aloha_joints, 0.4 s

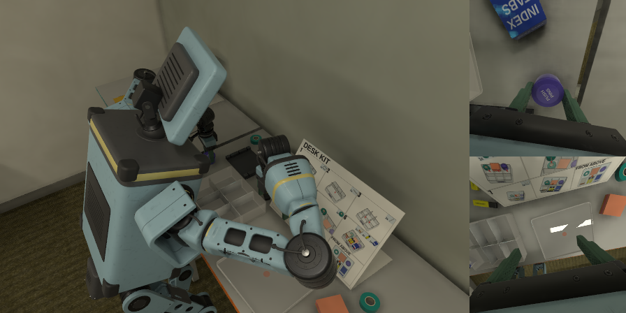R joints 131 65 -86 136 -69 99 -107, 326 -262 235, 0 -1 -100, 0 -100 1, 110. L joints 120 62 -116 128 -99 73 59, 373 275 33, 0 0 -100, 14 99 0, 56. Torso joints 442. Base. Camera -100 -811 1012, 37 67 -65, 85 -53 -6
[2.091, 1.078, -2.026, 2.239, -1.735, 1.269, 1.028, 0.51, 2.293, 1.131, -1.494, 2.368, -1.200, 1.734, -1.871, 1.00, 0.442, 0.000, 0.000, 0.000]

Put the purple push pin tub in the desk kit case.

[2.176, 1.101, -1.967, 2.265, -1.615, 1.358, 1.005, 0.42, 2.276, 1.133, -1.506, 2.369, -1.215, 1.725, -1.875, 1.00, 0.447, 0.000, 0.000, 0.000]
